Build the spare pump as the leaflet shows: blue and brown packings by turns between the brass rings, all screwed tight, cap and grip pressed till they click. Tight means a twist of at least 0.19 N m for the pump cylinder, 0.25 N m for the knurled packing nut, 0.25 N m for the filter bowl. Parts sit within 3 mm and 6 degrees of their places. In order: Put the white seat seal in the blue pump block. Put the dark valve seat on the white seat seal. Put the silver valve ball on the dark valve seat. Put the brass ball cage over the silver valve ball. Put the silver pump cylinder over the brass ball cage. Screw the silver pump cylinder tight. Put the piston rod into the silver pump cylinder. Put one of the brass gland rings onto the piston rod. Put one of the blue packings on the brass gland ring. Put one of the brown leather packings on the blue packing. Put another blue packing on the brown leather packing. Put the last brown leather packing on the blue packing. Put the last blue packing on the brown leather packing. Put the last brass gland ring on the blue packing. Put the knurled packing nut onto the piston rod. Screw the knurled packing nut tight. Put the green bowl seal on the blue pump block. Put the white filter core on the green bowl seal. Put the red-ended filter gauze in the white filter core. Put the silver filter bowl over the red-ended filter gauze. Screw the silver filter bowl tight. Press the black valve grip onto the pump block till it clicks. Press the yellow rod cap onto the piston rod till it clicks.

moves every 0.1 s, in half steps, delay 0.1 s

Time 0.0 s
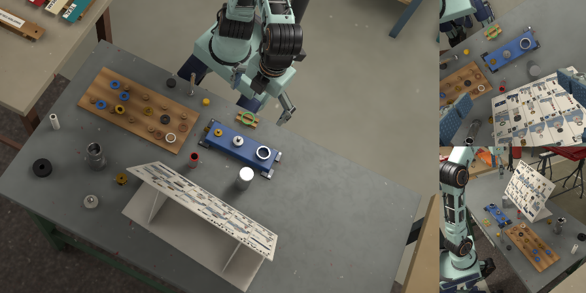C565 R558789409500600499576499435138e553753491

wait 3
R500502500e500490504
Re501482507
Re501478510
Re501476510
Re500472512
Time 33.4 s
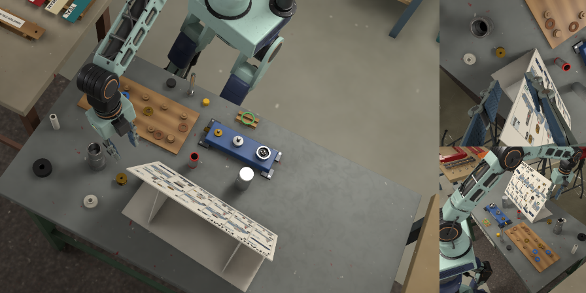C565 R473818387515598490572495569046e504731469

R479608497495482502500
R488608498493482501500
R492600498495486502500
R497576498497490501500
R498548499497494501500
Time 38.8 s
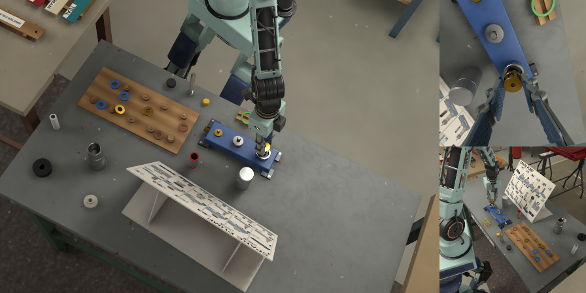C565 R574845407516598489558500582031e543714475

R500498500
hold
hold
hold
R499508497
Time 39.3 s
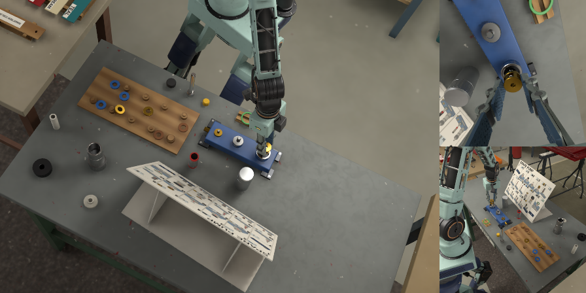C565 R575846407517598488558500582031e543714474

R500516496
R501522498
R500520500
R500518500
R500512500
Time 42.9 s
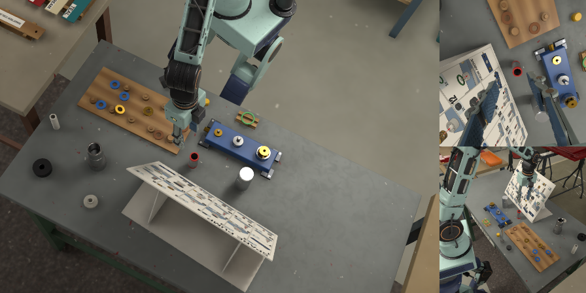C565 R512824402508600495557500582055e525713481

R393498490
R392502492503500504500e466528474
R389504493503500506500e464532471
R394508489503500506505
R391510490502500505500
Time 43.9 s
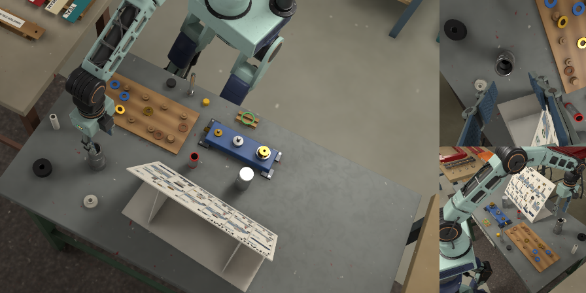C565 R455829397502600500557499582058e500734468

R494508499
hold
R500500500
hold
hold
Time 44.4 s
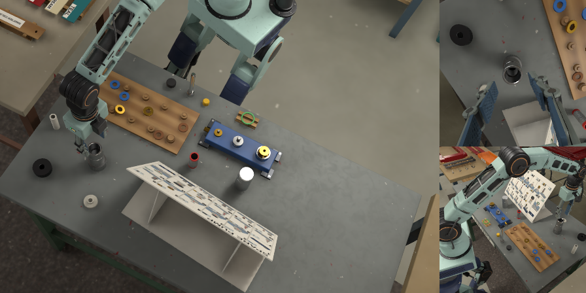C565 R452832397500600500557500582058e499736467

R500512500
R498526499
R498542499
R497550501
R497554501
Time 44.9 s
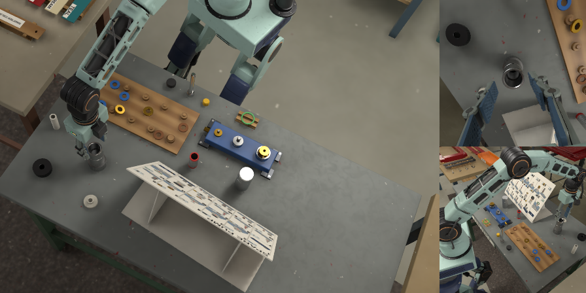C565 R451840397500600500557500582058e498739465

R500548500
R500536500
R500522500
R500510500
hold
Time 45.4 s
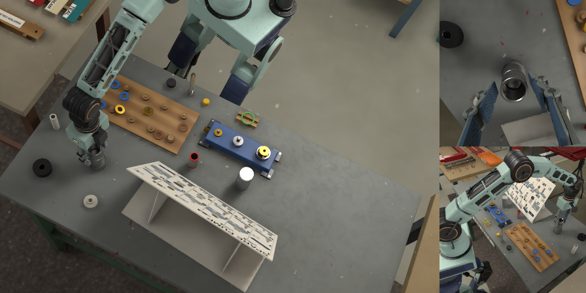C565 R451849397500600500557500582058e496742464

hold
hold
R500500500500500500474
hold
hold
hold
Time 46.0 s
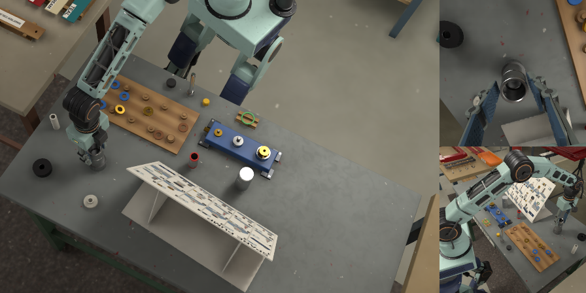C565 R451849397500600500557500582041e496742464

hold
hold
R501492498
R501476498500498500500
R505444498500492500500
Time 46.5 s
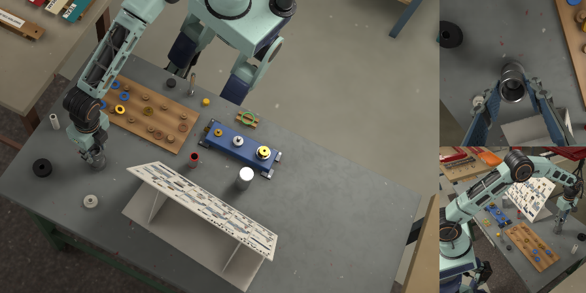C565 R451848397500600500557500582040e496742464

R513412501500482500500
R530394503499474502500
R550398505500466500500
R570412505500462500500
R584426506500458500500
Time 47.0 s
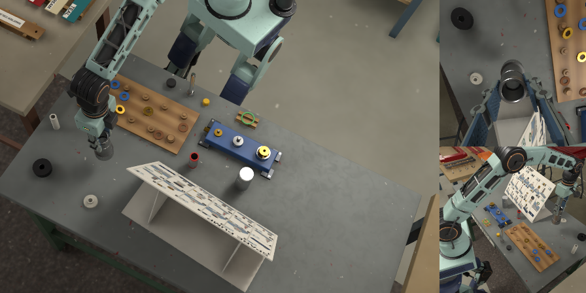C565 R460826397500600500536500593040e502731469

R592440508501456498500
R599450507501452498500
R602462507501450498500
R608468508499448497500
R607474510500448500500
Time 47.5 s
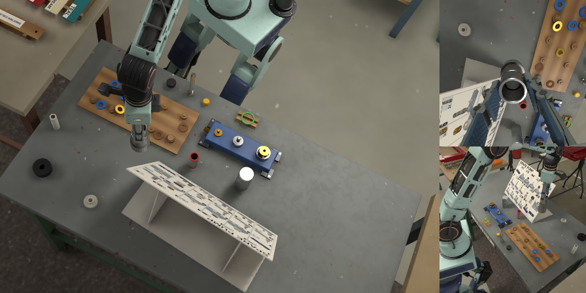C565 R486813399500600500493500600040e514718478

R607480510500446500500
R610486509501444498500
R610492509501444498500
R608496508501446498500
R610498509501446498500
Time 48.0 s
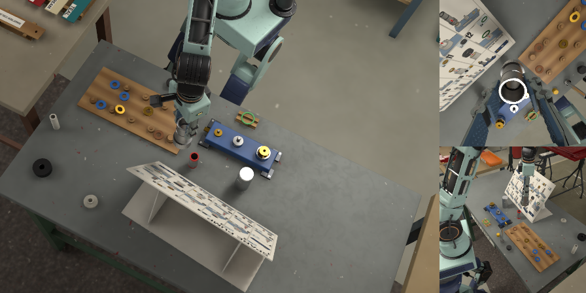C565 R516810402499600500444500583040e524711485

R608502508501446498500
R608506508501448498500
R608510508499450497500
R605514509498452499500
R603520509500456500500e526506482
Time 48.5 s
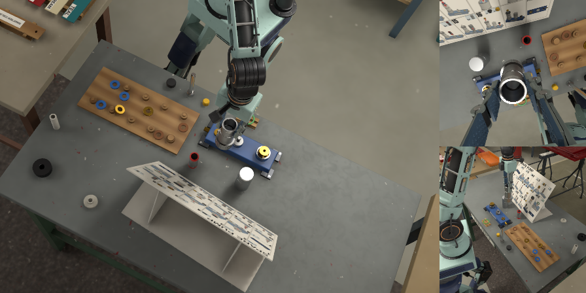C565 R546813404500600500411500546040e530710485

R604526508501460498500e525510473
R599534507501464498500
R590542507499468497500
R570544505499474497500
R542536503500484500500
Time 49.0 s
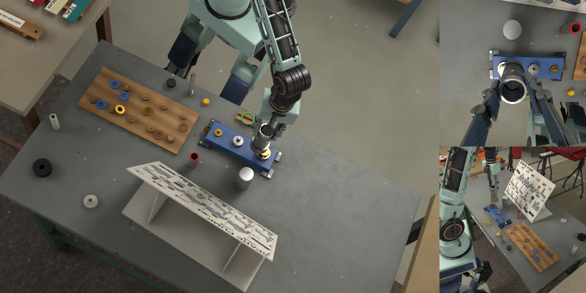C565 R572823406500600500401500512040e536713477

R515522502500492500500
hold
hold
hold
hold
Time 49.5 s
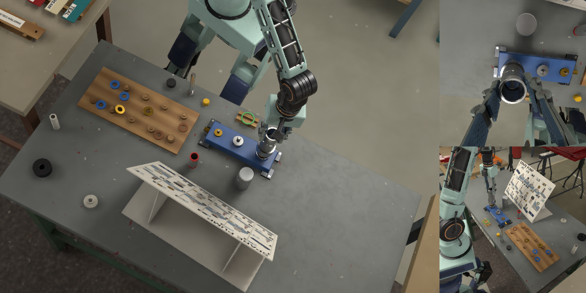C565 R576828406500600500400500507040e537715473

R503510502
R505526503
R505530503
R502526501
R499520502
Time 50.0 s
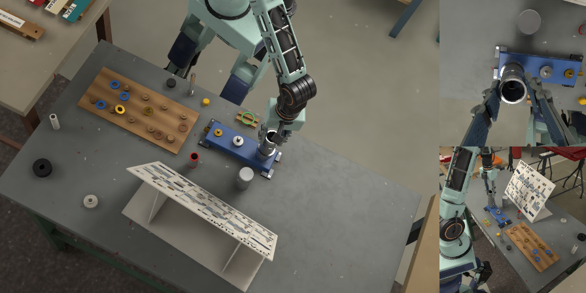C565 R577834406500600500400500507040e537717471

R499514502
hold
hold
R502502501500526500500
R502502501500556500500
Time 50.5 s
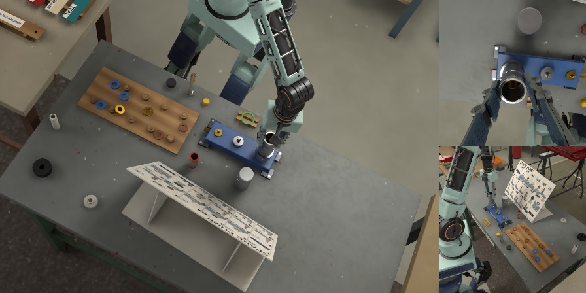C565 R576837406500600500400500509040e537718469

R502502501500584500500
R502502501499604502500
R503502502499612502500
R504502500499614502500
R504500500500616500500
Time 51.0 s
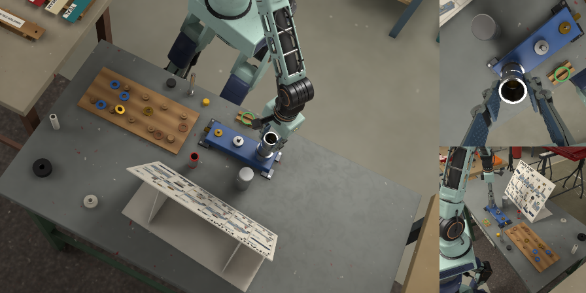C565 R576837406500600500444500583040e543716471

R503500499500614500500e535496508
R504500500500614500500
R504500500500616500500
R504500500500616500500
R504500500500612500500
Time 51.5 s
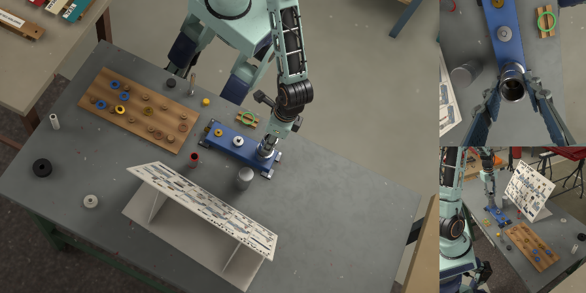C565 R576837406500600500547500588040e551715473

R504500500499614502500
R504500500501614503500
R504500500502614501500
R504500500499614502500
R504500500499614502500e535502508
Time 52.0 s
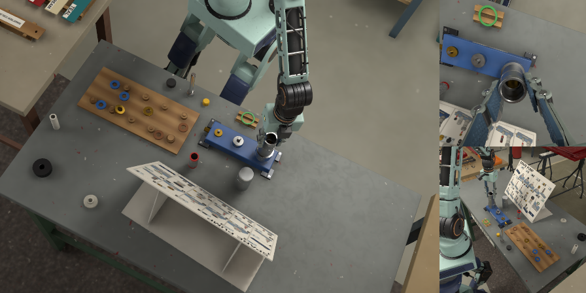C565 R576837406500600501600500500040e558715475

R504498500499612502500
R504498500501616503500
R504498500502614501500
R504498500502614501500
R504498500502614501500
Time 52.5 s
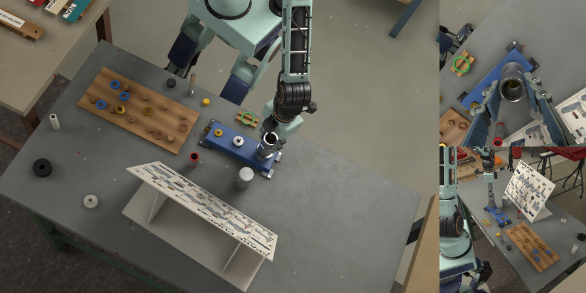C565 R576837406500600500548500412040e565715477

R504498500502614501500
R504498500502614501500
R504498500502612501500e537510507
R504498500502610501500
R503498502500592500500
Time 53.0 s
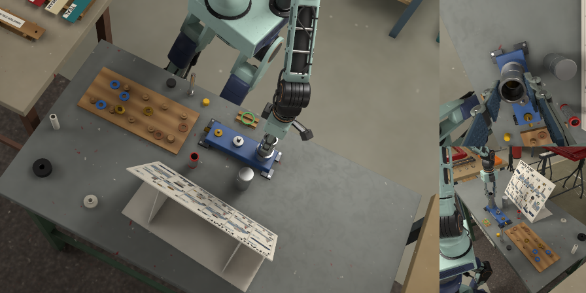C565 R576837406500600500445500416040e573717479

R503498502500568500500
R504498500500540500500
hold
hold
R502502501500500500514
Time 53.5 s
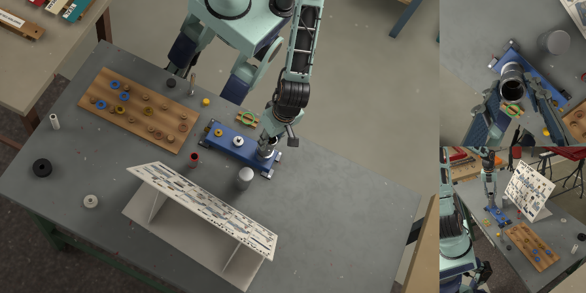C565 R576837406500600500415500447040e577718480

R502502501500492500511
R499502502500460500500
R498502499500422500500
R498500499500398500500
R500498500498388499500
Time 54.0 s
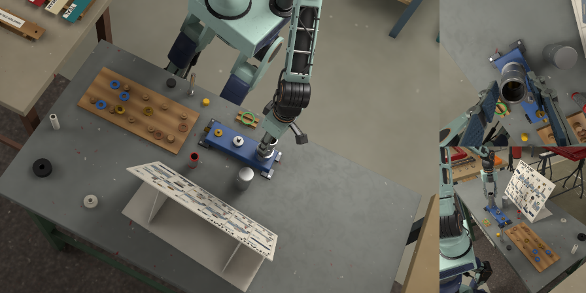C565 R576838406500600500443500418051e575717479

R500498500499382497500
R500500500501384498500
R501500498501384498500
R500500500498382499500
R500500500498384499500
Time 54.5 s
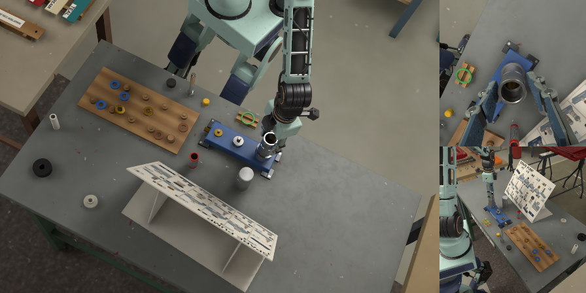C565 R577837406500600500548500412051e567716477

R500500500501384498500
R500500500501382498500
R500500500501382498500
R502500501500384500500e482498495
R500500500500382500500
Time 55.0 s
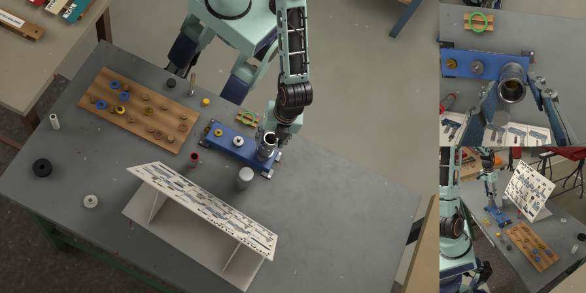C565 R577837406500600500600500503051e559715475

R500500500501382498500
R499500502501382498500
R500500500499382497500
R500500500501384498500
R499500502500384500500
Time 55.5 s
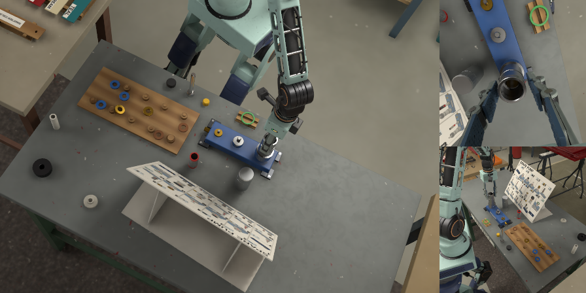C565 R577837406500600500532500595051e551715473

R500500500500384500500
R500500500501392498500
R500500500501408498480
R500500500500446500500e493500501
R500500500500482500500
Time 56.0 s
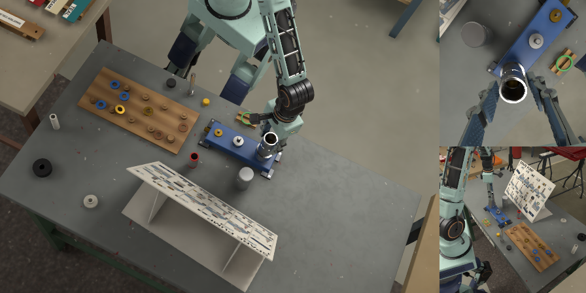C565 R577837406500600500449500586047e545716471

hold
hold
hold
R500500500500506500500
R500500500500532500500
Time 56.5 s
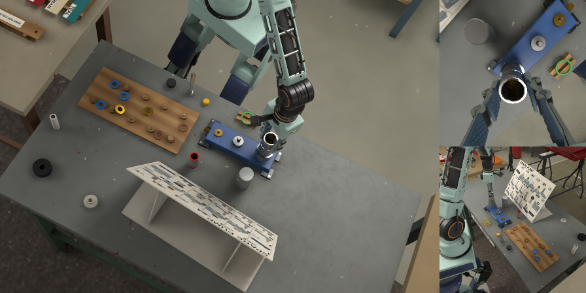C565 R577837406500600500447500585040e545716471

R500500500500562500500
R502500501500590500500
R502500501499608502500
R502500501499614502500
R502500501499616502500
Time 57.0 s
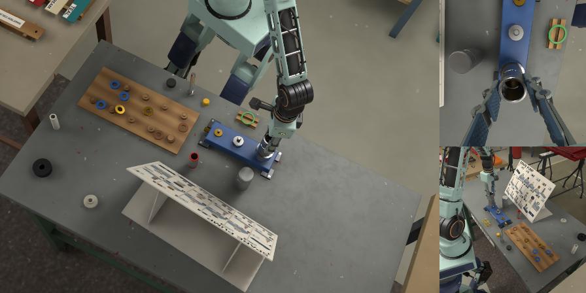C565 R577837406500600500520500598040e549715472

R502500501499616502500
R502500501499616502500
R502500501499616502500
R502500501501616503500e535500508
R502500501501618503500
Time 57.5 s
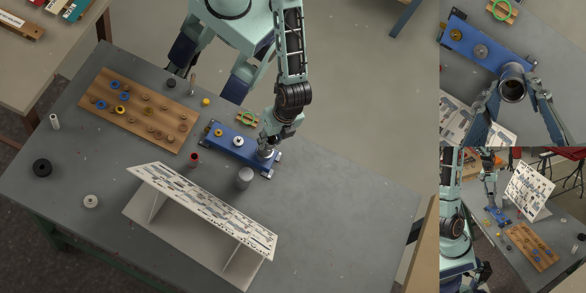C565 R576838406501600500597499526040e556715474

R502500501501616503500
R502500501501618503500
R502500501501616503500
R502502501501618503500
R502502501501616503500
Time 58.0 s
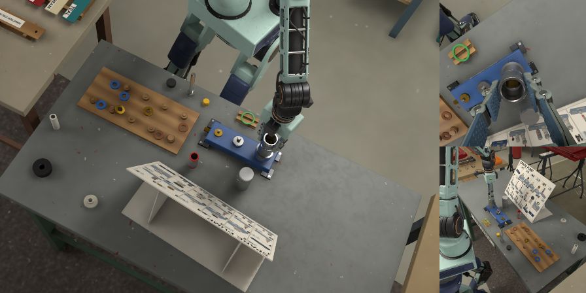C565 R576838406501600500567499426040e563715476

R502502501503618502500
R502502501503616502500e538510505
R502502501503618502500
R502502501502614501500
R503502499502600501500
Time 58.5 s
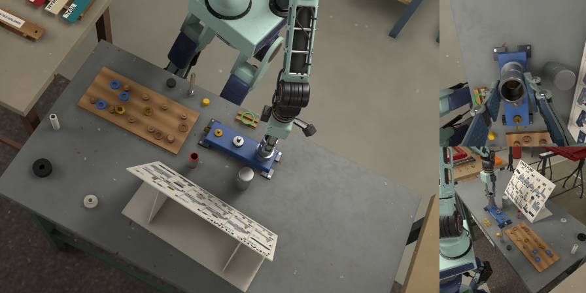C565 R576838406500600500463500407040e572717478

R503502499502578501500
R503502499502544501500
R503502499500516500500
hold
hold
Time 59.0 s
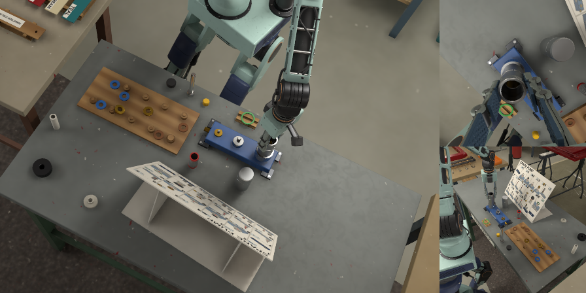C565 R576838406500600500424500435040e576718479

R502502501500498500515
R502502501500498500511
hold
R498500499500500500500
R498500499500478500500
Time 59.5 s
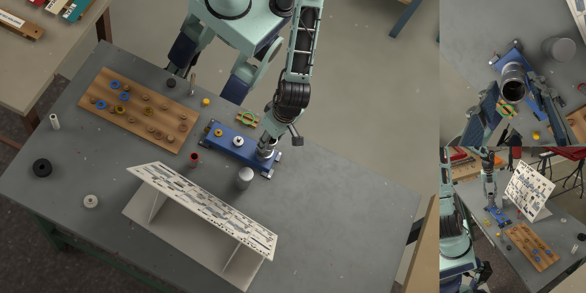C565 R576838406500600500424500434051e576718479

R498500499500440500500
R498500499498408499500
R500498500499390497500
R500498500501386498500
R501500498500382500500
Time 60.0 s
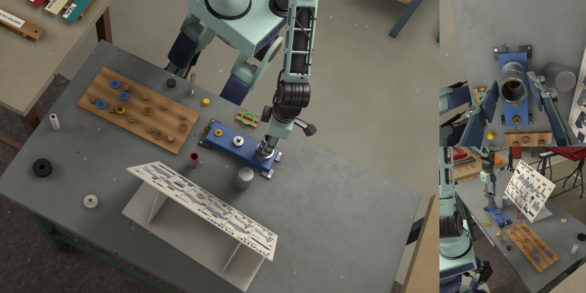C565 R576838406500600500486500401051e571717478

R500500500498382499500
R500500500499384497500
R500500500501384498500
R503500499501382498500
R502500501501382498500e480498495
